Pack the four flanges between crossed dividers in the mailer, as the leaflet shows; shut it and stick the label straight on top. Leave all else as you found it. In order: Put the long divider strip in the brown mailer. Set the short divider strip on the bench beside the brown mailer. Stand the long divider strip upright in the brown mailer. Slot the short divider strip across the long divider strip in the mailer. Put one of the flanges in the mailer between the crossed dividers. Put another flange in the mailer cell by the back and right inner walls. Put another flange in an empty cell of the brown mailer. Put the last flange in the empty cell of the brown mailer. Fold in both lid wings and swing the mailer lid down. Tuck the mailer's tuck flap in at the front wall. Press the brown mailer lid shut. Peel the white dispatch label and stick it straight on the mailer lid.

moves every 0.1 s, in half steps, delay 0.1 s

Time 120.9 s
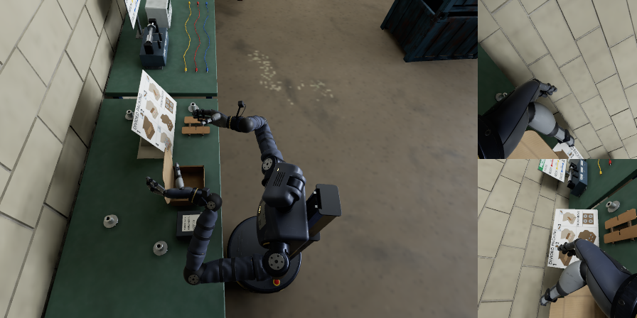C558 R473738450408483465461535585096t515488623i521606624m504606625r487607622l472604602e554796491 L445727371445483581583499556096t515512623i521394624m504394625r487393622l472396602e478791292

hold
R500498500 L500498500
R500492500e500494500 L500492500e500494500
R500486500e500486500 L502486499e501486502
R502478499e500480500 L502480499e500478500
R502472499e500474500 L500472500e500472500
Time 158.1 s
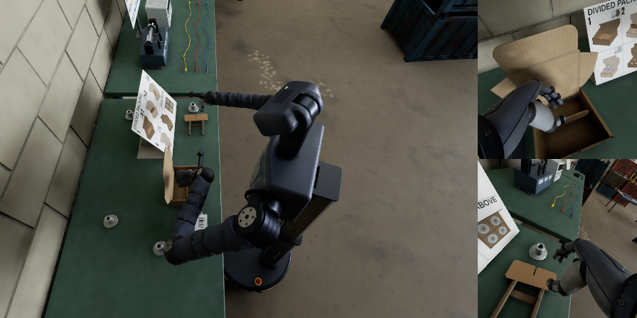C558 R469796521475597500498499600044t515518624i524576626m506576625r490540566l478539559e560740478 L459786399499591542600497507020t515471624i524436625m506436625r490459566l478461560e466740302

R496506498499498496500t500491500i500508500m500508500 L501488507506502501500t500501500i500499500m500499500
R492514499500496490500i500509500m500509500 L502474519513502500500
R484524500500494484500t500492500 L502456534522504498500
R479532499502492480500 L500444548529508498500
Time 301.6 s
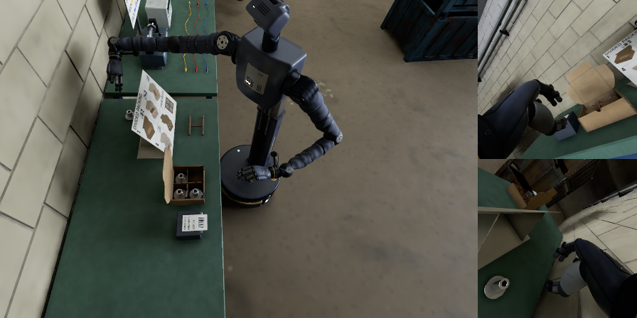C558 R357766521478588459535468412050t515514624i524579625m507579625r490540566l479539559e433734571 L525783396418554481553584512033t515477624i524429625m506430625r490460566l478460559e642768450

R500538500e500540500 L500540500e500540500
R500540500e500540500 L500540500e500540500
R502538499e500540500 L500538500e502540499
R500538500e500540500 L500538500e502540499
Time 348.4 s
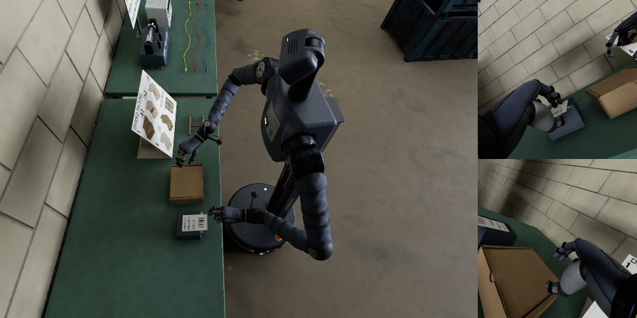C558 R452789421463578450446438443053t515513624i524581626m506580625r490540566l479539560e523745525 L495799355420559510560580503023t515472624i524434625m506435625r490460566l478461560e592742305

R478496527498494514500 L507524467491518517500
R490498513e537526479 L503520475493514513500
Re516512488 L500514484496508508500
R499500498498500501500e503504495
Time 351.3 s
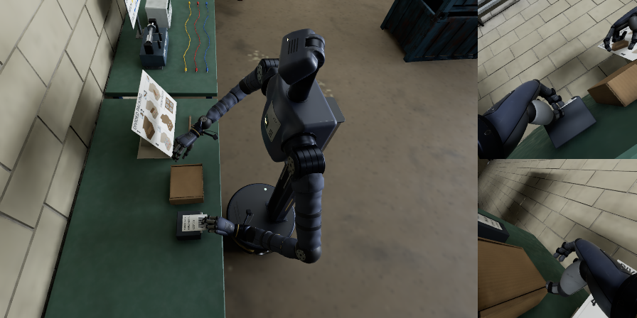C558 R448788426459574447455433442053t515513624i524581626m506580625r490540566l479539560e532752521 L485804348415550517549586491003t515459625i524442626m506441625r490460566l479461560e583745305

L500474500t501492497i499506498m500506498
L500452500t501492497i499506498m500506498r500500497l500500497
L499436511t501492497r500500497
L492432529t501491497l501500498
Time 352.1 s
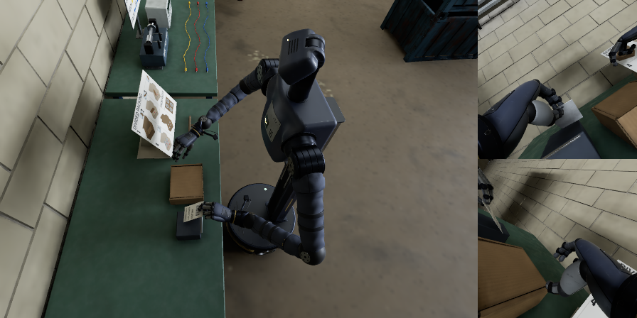C558 R448788426459574447454433442053t515513624i524581626m506580625r490540566l479539560e532752521 L479786362415551515551586491000t515457623i523445625m507445625r490460559l479460553e585745306

L462490588500498497500
L464492587
L464492587498500501500r499499499l500499499
L464490590
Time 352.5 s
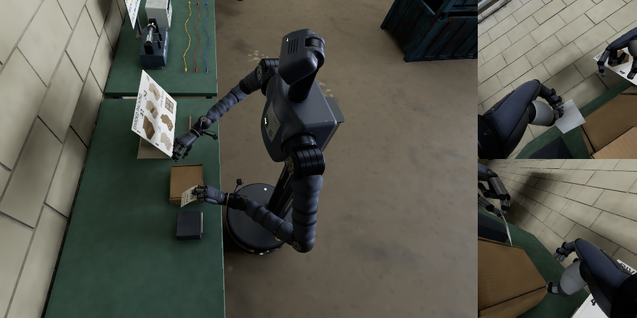C558 R448788426459574447455433442053t515513624i524581626m506580625r490540566l479539560e532752521 L471784379416552514552585492000t515457623i523445625m507445625r491459558l479460552e581754316

L462490588501500502500
L463492585501500502500m499504498r500499499l500499499
L470494572500500503500
L480496552500502503500
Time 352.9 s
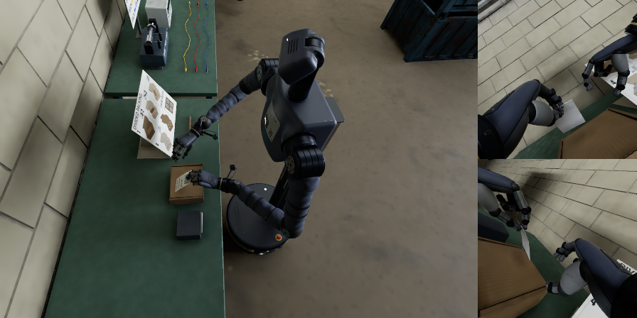C558 R448788426459574447454433442053t515513624i524581626m506580625r490540566l479539560e532752521 L463782397415551513550586492000t515457623i523445625m507445624r490458556l478459551e575763332

L491500530501502502500
L496500511
hold
hold
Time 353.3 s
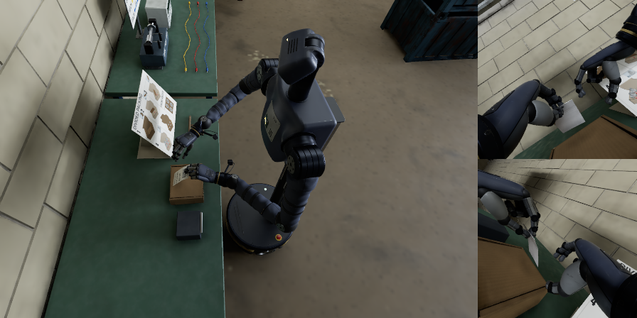C558 R448788426459574447455433442053t515513624i524581626m506580625r490540566l479539560e532752521 L461782403415550514549587492000t515457623i523445625m506446624r490458556l478458551e571766338

hold
R498500491500498500500t500505500i500495500m500495500 L500512500503496500500
R496500482 L498524501508492501500
R494500477500496500500t500505500i500495500m500495500 L498532501510492500500
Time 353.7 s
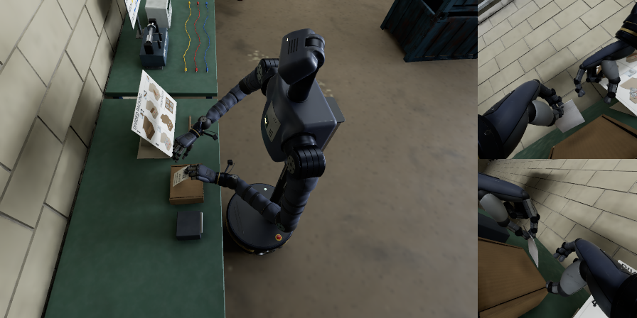C558 R448788425459574447455433441049t515515624i524578626m506578626r490540566l479539560e531752521 L461784403414550514549587494000t515457623i523445625m506446624r490458556l478458551e571766338

R496498478t500504500i500494500m500495500 L501534502508492501500
R499498486t500504500i500494500m500495500 L510532500506494501500
Rt500504500i500494500m500495500 L518530501
Rt500504500i500494500m500495500 L520530502t500492497i500503499r500499500
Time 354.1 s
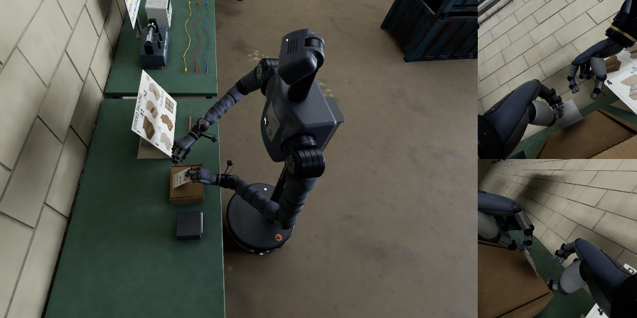C558 R447788421460574446456433441035t515521624i524571626m506571625r490540566l479539560e528751519 L463791403413549512549587501000t515457623i523445625m506446624r490458556l478458551e570767342

R500500500t500504500i500494500m500495500 L517528502
Rt500504500i500494500m500495500 L514526502
Rt500504500i500494500m500494500 L513526500
Rt500504500i500494500m500494500 L510522500
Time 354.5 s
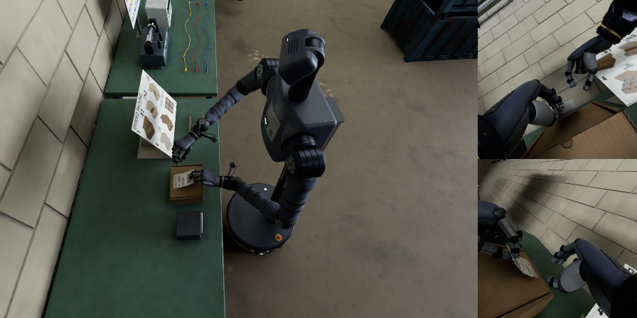C558 R447788421460574446456433441024t515525624i524563626m506565626r490540566l479539560e528752519 L466797403413549512549587501000t515457623i524445625m506446624r490457556l478458551e570767342

Rt500505500i500494500m500494500 L508516501
Rt500505500i500494500m500494500
Rt500505500i500494500m500494500 L501504502
Rt500505500i500493500m500494500
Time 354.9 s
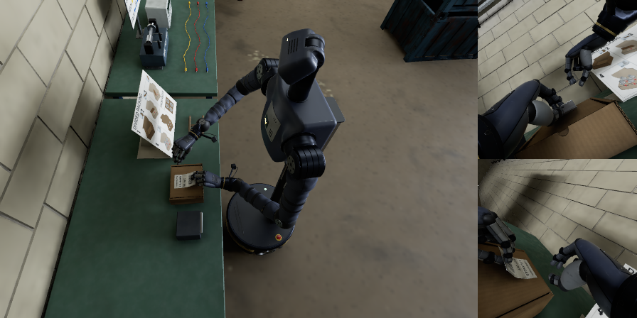C558 R447788421460574446456433441011t515531624i524556626m506558626r490540566l479539560e528752519 L467800403413549512549587501000t515457623i524445625m506446624r490457556l478458551e570767342

Rt500505500i500494500m500494500 L500500500
Rt500505500m500495499
Rt500505500
R501506492t499505500m500498500
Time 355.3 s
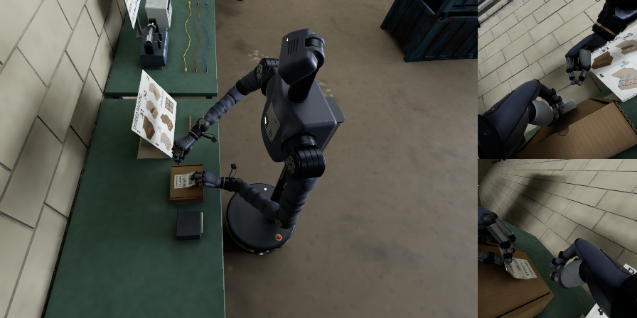C558 R447788421460574446456433441000t516536625i524551626m506551625r490540566l479539560e528752519 L467800403414549512549587501000t515457623i524445625m506446624r490457556l478458551e570767342

R503518475t499505500
R505528458t500505500
R506530449t500504499i499498499m500498499 Lt500493498m500505498
R506532449t501506498i499497499m500497498r500501498l500500498
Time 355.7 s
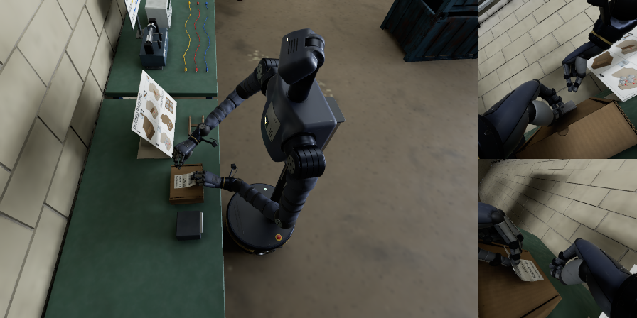C558 R448793414460574446456433441000t515541625i524550626m506551626r490540566l479539560e528756512 L467800403414549512549587501000t515457623i524445625m506446624r490457556l478458551e570767342

R506534452t501508497i499496498m499496498r500500497l501500497
R505534458t500503499i499498499m500498499r500500497
R504534466t500503499r500500497l501501498e522526447
R502532480m500498499l500501498e526524452
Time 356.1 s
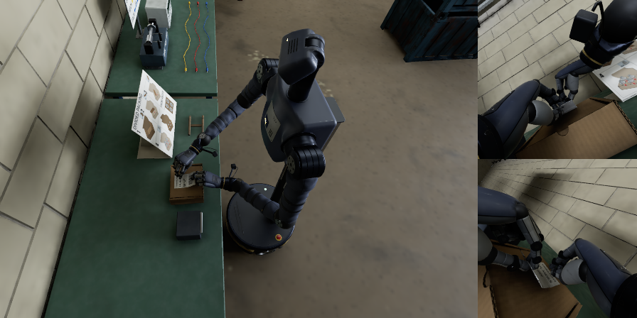C558 R449800404460574446456433441000t515541624i524550625m507550625r490540563l479539557e531762500 L467800403414549512549587501000t515457624i524445625m507446625r490457556l478458551e570767342

R502532493r500501498e528520461
R500530503t501505499i499497499m499497499e522514470
R499534506t501506498i499494498m499494497r500501498l500500499e519512472
R498534504t501505498i498492497m499492496r500501497l500501498e516508478 Lt501492497i499502500m499506497
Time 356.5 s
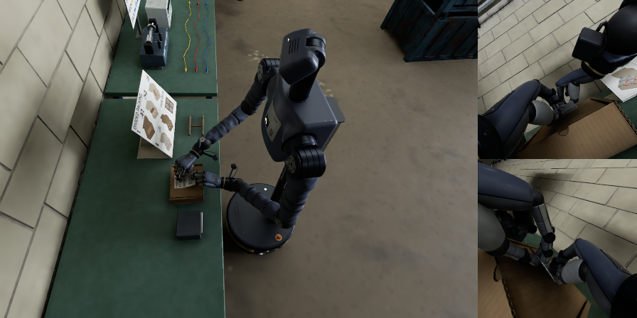C558 R449804404459573445456432441000t515548622i524553626m506553626r490541561l479540555e534765495 L467799403413549512549587501000t515457624i524445625m507446625r490457556l478458551e570767342

R498528501503500498500t500501499i498490497e508506484
Rt500498501m500492497l500501498e503504490
hold
Rr500500501l501500500
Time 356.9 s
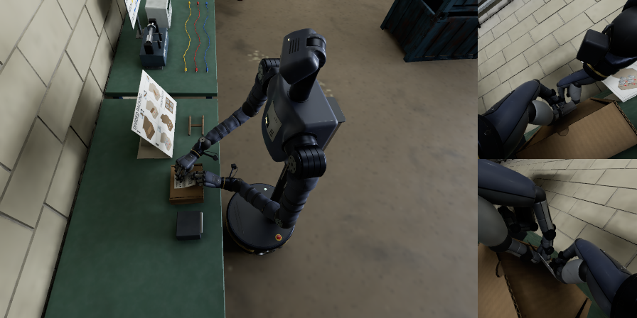C558 R449804404459573445457431441000t516550621i526552626m507554626r490542558l478541553e536766493 L467799403413548512549587501000t515457624i523445625m506446625r490457556l478458551e570767342

Lt501496499m500503499
Lt501500500i501500500m501500500
Lt500502500i500498500m500498500
Lt500503500i500496500m500497500
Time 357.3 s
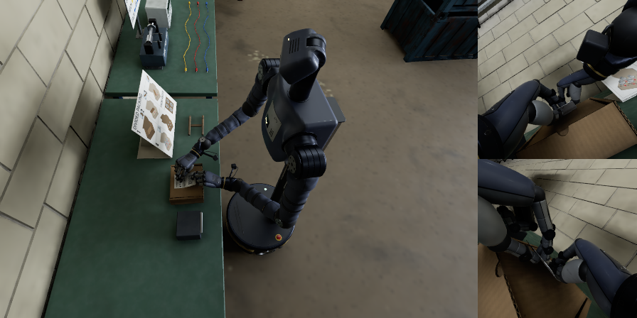C558 R449804404459573445457431441000t516550621i526552626m507554626r490542559l479541553e536766493 L467799403413549512549587501000t515459624i524445625m507445625r490457556l478458551e570767342

Lt500504500i499495500m499496500
Lt500508500i500494500m500494500r500501502l500501501
Lt501509500i500496500r500500504l500502505
Lt501508499r500501504l500501504
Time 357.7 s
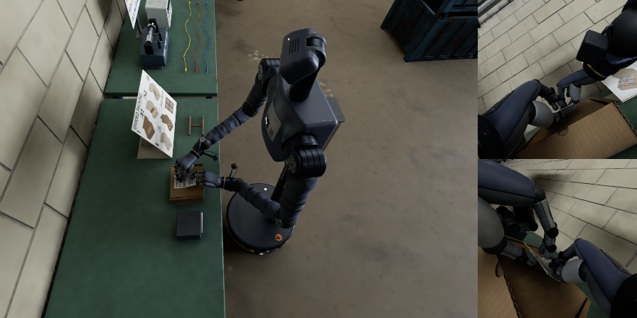C558 R449804404459573445457431442000t516550621i526552626m507554626r490542559l479541553e536766493 L467799403413549512549587501010t514465624i523439625m506440625r490458557l478459551e570767342

Lt501506499r500502507l501502504
Lt501504500m500499501l501501504
Lt501502500l501501504
Lt501500500r500500502
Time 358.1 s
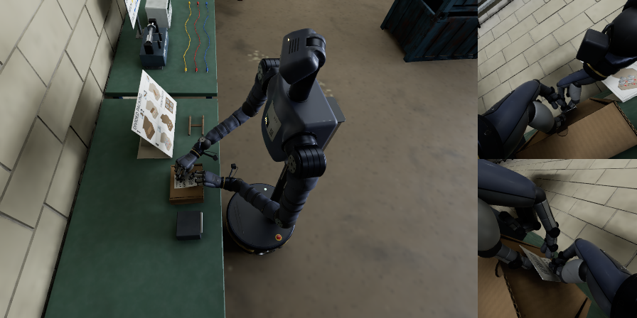C558 R449804404459573445457431441000t516550621i526552626m507554626r490542559l479541553e536766493 L467799403413548512549587501020t515473624i523438625m506438625r490460565l479461558e570767342

hold
Lt501498500r500500501l500500501
Lt501497501
L499502498
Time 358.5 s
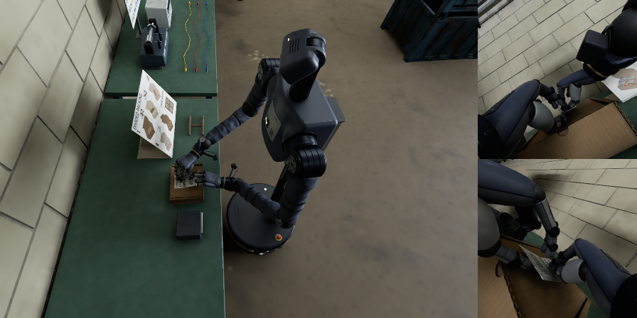C558 R449804404459573445457431441000t516550621i526552626m507554626r490542559l479541553e536766493 L467799403413548512549587501019t515471624i523438625m506438626r490460566l479461559e570767342

L502502499t500497500
L504502499t500498500
L507500499t500498500
L510500500
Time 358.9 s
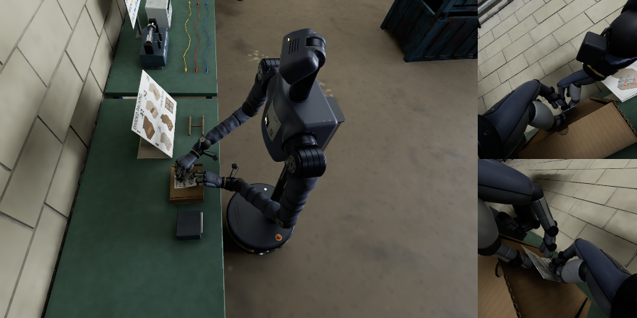C558 R449804404459573445457431442000t516550621i526552626m507554626r490542559l479541553e536766493 L468799403413549512549587501016t515469625i523438625m506438626r490460566l479461559e571767342

L513500500
L516500500t501499499
L521498501
L527496502t501500499e527498499
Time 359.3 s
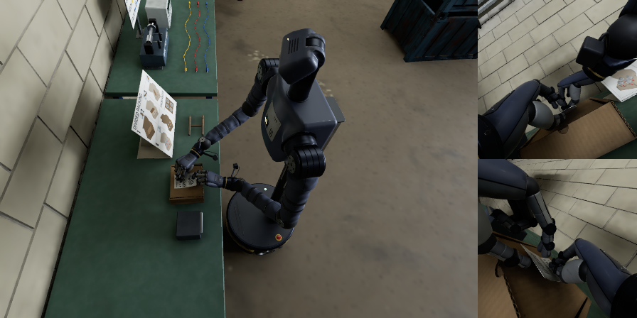C558 R449804404459573445457431442000t516550621i526552626m507554626r490542559l479541553e536766493 L471799404413549512549587501015t515468625i523438625m506438626r490460566l479461559e572767342

L520496500t500501500
L512496499
hold
hold
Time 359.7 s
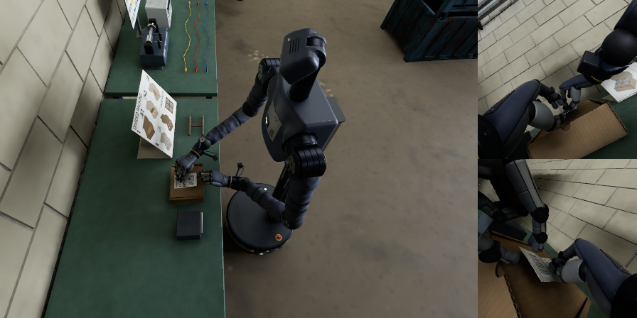C558 R449804404459573445457431442000t516550621i526552626m507554626r490542559l479541553e536766493 L476798404413549512549587501016t515468624i523438625m506438626r490460566l479461559e577766341

L494502499
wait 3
L493504498
L490504497
hold
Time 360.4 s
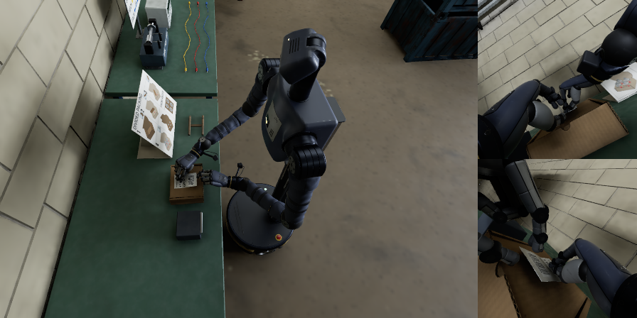C558 R449804404459573445457431441000t516550621i526552626m507554626r490542559l479541553e536766493 L475798404413548512549587501016t515468624i523438625m506438626r490460566l479461559e576766341

hold
hold
R511522501 L503494488
R524516501 L510482477
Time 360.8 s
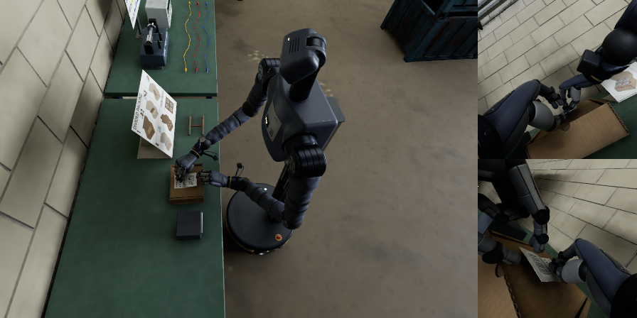C558 R449804404459573445457432441000t516550621i526552626m507554627r490542559l479541553e537766493 L475798403413549512549587501016t515468624i523438625m506438626r490460566l479461559e577766341

R539514505 L518464458
R550512509l500499501 L522450444499500498500
R555512512 L517438434498502497500
R555514512 L505434432495504497500
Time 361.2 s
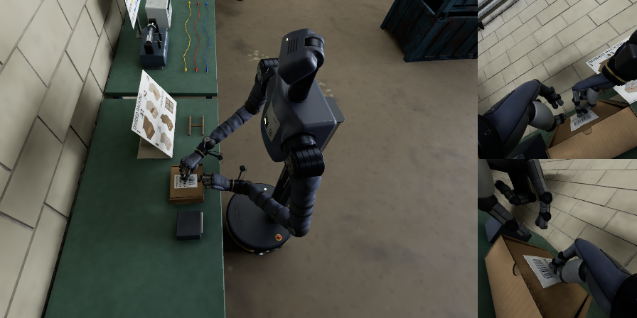C558 R456804405459574446456432441000t515549621i526551626m507553627r490542559l479541554e541765497 L479790394414550512550586501016t515468624i523438625m506438626r490460566l479461559e582763333

R550514512 L494432428493504495500
R543514507 L490434426492506493500
R531512488 L489438427494506492500
R519512470 L491446433495504494500
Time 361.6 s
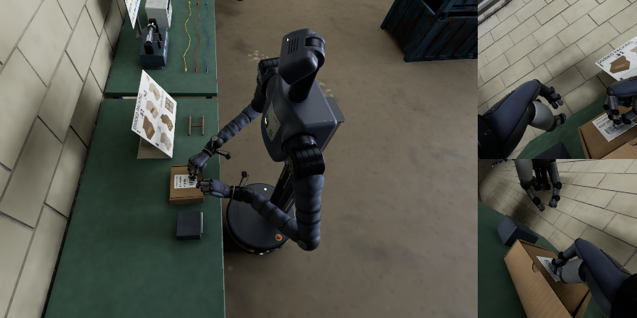C558 R465804407459574446456432441000t515549622i525551626m507553627r490542559l479540554e549765500 L478775379417554513554584494016t515468624i523438625m506438626r490460566l479461559e587754318

R503512462 L492460448496504495500
R487512467 L493474465498502497500
R467512478t500497501i498496498m499495497 L494488482
R455512487t500499500i497493497m499493497r499500501 L493498495500500500500
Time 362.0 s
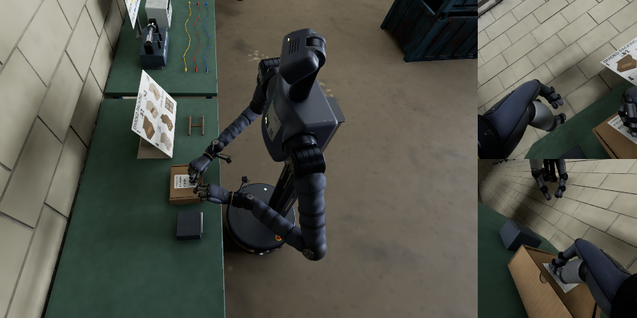C558 R464804400460574445456432441000t516549622i525551626m507553626r490542559l479540554e545766496 L477767369419557513557582491016t515468624i523438625m506438626r490460566l479461559e588745307

R446510496t500497501i498495498m499495497
R446510499t500499500i497493497m499493497 L496502501
R443512499
R445512498
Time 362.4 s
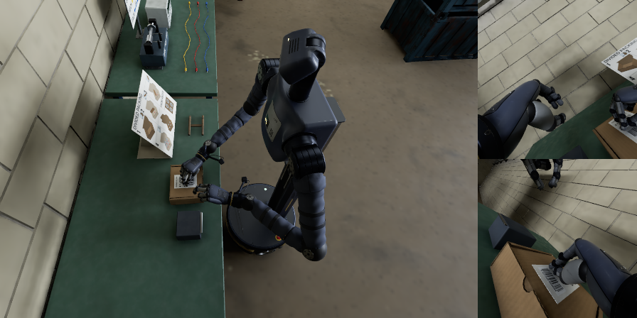C558 R454804398460574445456432441000t515548621i524549625m506552626r490542560l479540554e536765494 L477767369419557513556582491016t515468624i523438625m506438626r490460566l479461559e588745307

R446512502t501500501r500500499
R449512507
R463512524e489500493
R478512540
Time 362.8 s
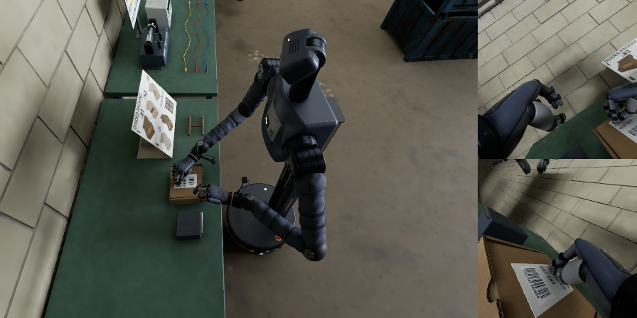C558 R445804399460574445456432441000t515548622i524549625m506552626r490541560l479540554e530765491 L477767369419557513556582491016t515468624i523438625m506438626r490460566l479461559e588745307

R493504546
R501492543
R506474533t501498501i499499500m500496498r500500501
R514458527498502501500l500500501
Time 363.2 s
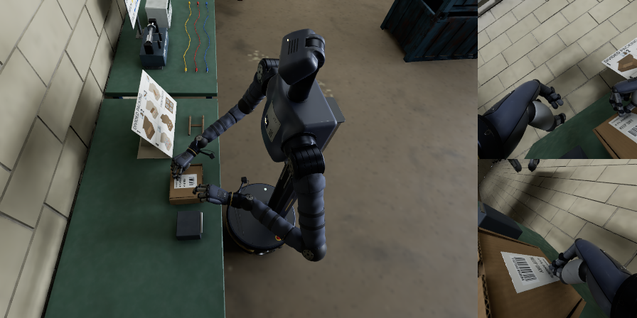C558 R445802407460574446456433440000t514546623i524548625m506551626r490541560l479540554e531764496 L477768369419557513557582491016t515468624i523438625m506438626r490460566l479461559e588746307

R534454540494506505500t502501500m500497498r500500502
R554460559491512507500t501504498i498496498m500495497r500500501
R565462573489516511500i498496498r500500498l500501499
R569462581487516513500l501501498
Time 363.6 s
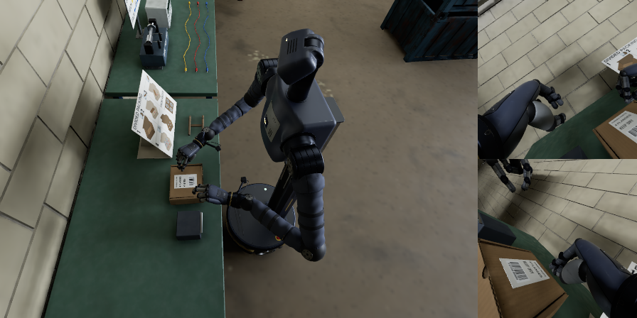C558 R453793417454570445455429446000t514546623i524549625m506551626r490541561l478540555e540761507 L476768369419557513557582491016t515468624i523438625m506438626r490460566l479461559e588745307

R565464583489516511500t502503499m500496497
R560466580489518511500t501499501i501500500m500498499r500501498l500500498e640490461
R553470570489516511500t501499500r500501500l500500499
R546476558492512509500t500499500i501501500m499499499r500500501l500500501
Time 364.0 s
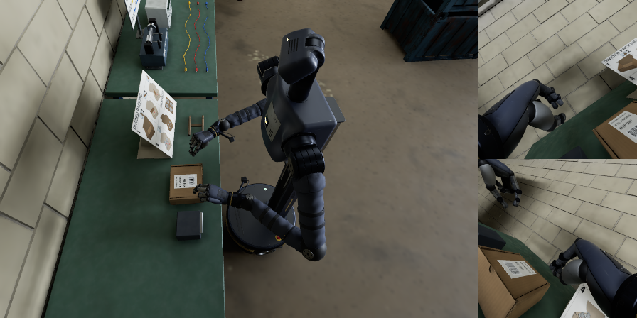C558 R467784435441560446456420460000t514545623i524549625m506551626r490542558l478541553e576760501 L477768369419557513557582491016t515468624i523438625m506438626r490460566l479461559e588746307

R527486535495508507500t500498500
Rt500499500l501499502
Rt500499500r500500501
Rt500499500
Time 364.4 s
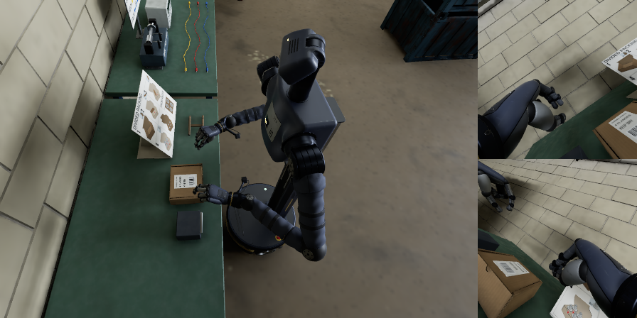C558 R470782439437557447457418463000t514544622i524548625m505551626r490542560l479540554e583758498 L477767369419557513556582491016t515468624i523438625m506438626r490460566l479461559e588746307

R500500500
hold
Rt500499500i501502501 L503500500
R502500499 L506498501
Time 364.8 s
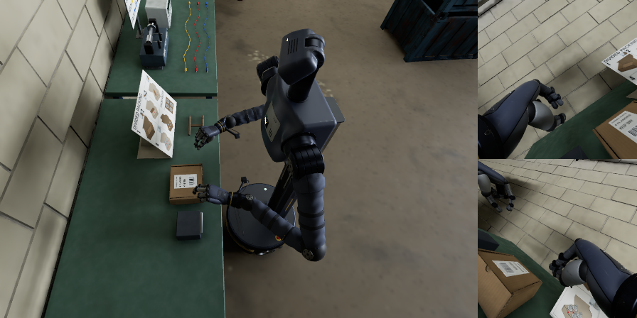C558 R470782439437557447457418463000t514544622i524548625m505551625r490542560l479540555e583758498 L477768369419557513557582491016t515468624i523438625m506438626r490460566l479461559e588746307

R502500499
Rt499498500
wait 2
Ri501501500m499500500 Lt500503500i500497500m500497500
Rt499494502i502505501m500505501r500499501l500500501 Lt500511500i500489500m500489500
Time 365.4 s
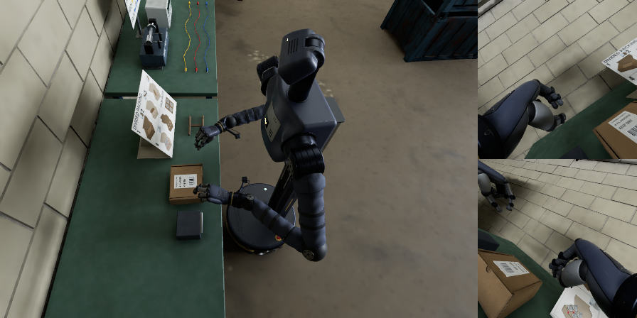C558 R471782439437557447457418463000t514544621i525550626m505551625r490542560l479540555e583758498 L477767369419557513557582491017t515469624i523437625m506437626r490460566l479461559e588745307

Rt499482503i502516502m500517502r500499503l500500502 Lt500514500i500486500m500486500
Rt499474502i501526502m500525502r500499505l500498503
Rt500477501i502525501m501520500r500499505
Rt501486500i500517498m501513499r500500502l501499502
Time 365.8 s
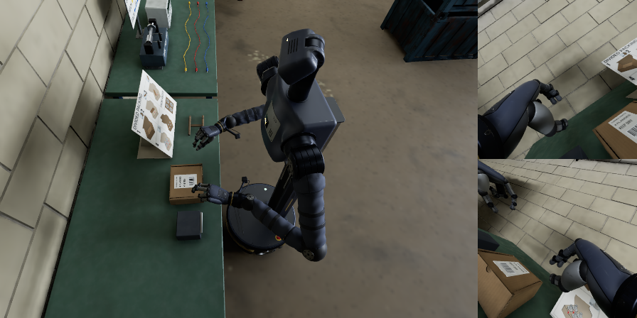C558 R471782439437557447457418463035t513521624i526569628m505573627r490540565l479538558e583758498 L477767369419557513557582491043t515482624i523424625m506424626r490460566l479461559e588745307

Rt501495500i498508498r500500501 Lt500501500
Rt501499500
Ri498501499m500500499l500501501
hold
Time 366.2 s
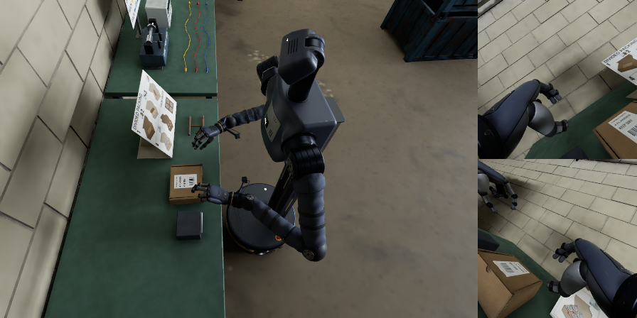C558 R471782439437557447457418463047t514516624i524577626m506578626r490540566l479538559e583758498 L477767369419557513557582491045t515483624i523423625m506423626r490460566l479461559e588745307

Rt501501500i499500499
hold
hold
hold
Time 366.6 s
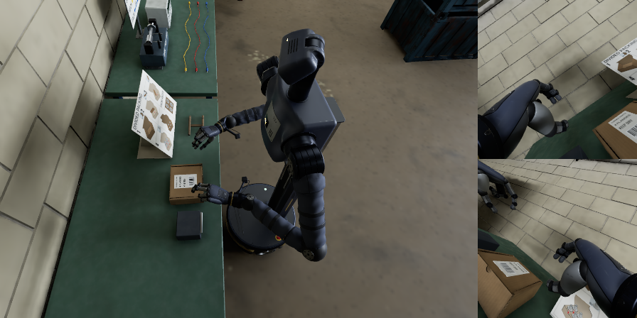C558 R471782439437557447457418463046t515516624i523577625m506577625r490540566l479539559e583758498 L477767369419557513557582491045t515483624i523423625m506423626r490460566l479461559e588745307

hold
R498500501
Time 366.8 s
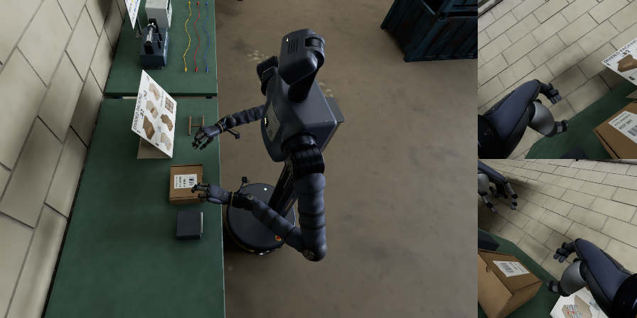C558 R471782439437557447457418463046t515517624i523577625m506577625r490540566l479539559e583758498 L477767369419557513557582491045t515483624i523423625m506423626r490460566l479461559e588745307

hold
hold
hold
hold
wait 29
done
